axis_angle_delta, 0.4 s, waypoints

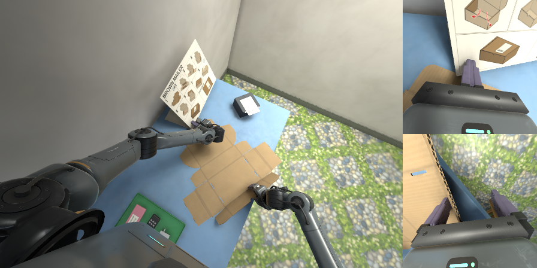R 347 -229 812, 3 6 -100, -46 -89 -7, 94. L 532 263 838, 19 80 -56, 97 -23 1, 0. Base. Camera 210 28 1673, 32 18 -93, 49 -87 0

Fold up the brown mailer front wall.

right position: -1.1 -1.7 -1.2; rotation: -0.86 0.45 -0.25 4.8
left position: -0.4 1.8 -0.8; rotation: 0.43 0.30 0.85 0.6; gripper: 0.0
